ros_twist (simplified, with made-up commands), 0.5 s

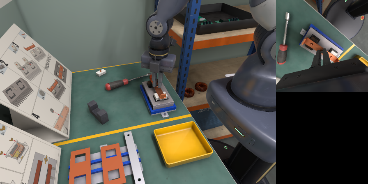R 307 -192 76, 0 1 -100, -78 63 0, 9. Base. Camera 510 293 471, -19 -74 -64, -96 28 -3

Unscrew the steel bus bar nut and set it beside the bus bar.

twist: {linear: {x: 0.000, y: 0.000, z: 0.000}, angular: {x: -0.01, y: -0.01, z: 2.02}}
gripper: {position: 0.000}
cmd_vel: {linear: {x: 0.000, y: 0.000}, angular: {z: 0.000}}
